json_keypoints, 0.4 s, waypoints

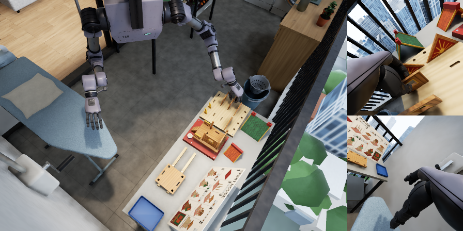R 418 -301 260, 39 -10 -91, 92 9 39, 96, tips 15 -12 123, 26 105 124, 5 106 125, -16 106 122, -40 102 103. L 340 611 81, 0 0 -100, -77 -64 0, 19, tips 15 -30 124, 22 -64 126, 5 -64 125, -11 -41 66, -27 -38 59. Base. Camera 1121 -120 1381, -49 18 -85, 26 97 6
{"right": {"points": [371.2, -288.9, 369.7, 365.2, -306.1, 237.7, 471.7, -295.8, 282.4], "thumb": [15.0, -12.1, 123.1], "index": [25.9, 105.5, 124.4], "middle": [5.0, 106.4, 125.3], "ring": [-16.1, 106.2, 121.7], "little": [-39.7, 102.1, 103.2]}, "left": {"points": [340.5, 610.1, 201.3, 325.0, 598.0, 81.3, 355.4, 623.2, 81.3], "thumb": [15.0, -29.7, 124.2], "index": [22.0, -64.4, 125.5], "middle": [5.0, -64.0, 124.9], "ring": [-11.4, -40.6, 65.8], "little": [-27.1, -37.8, 59.3]}, "base": [0.0, 0.0, 0.000]}

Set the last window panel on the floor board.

{"right": {"points": [371.1, -289.0, 369.6, 365.1, -306.2, 237.6, 471.6, -295.9, 282.3], "thumb": [15.0, -12.0, 123.1], "index": [25.9, 105.4, 124.4], "middle": [5.0, 106.3, 125.3], "ring": [-16.1, 106.2, 121.8], "little": [-39.7, 102.0, 103.2]}, "left": {"points": [340.6, 610.1, 201.5, 329.5, 601.5, 81.5, 351.2, 619.6, 81.5], "thumb": [15.1, -35.8, 124.2], "index": [21.9, -58.7, 125.4], "middle": [5.0, -57.7, 124.9], "ring": [-11.5, -40.5, 65.8], "little": [-27.2, -37.9, 59.3]}, "base": [0.0, -0.1, 0.000]}
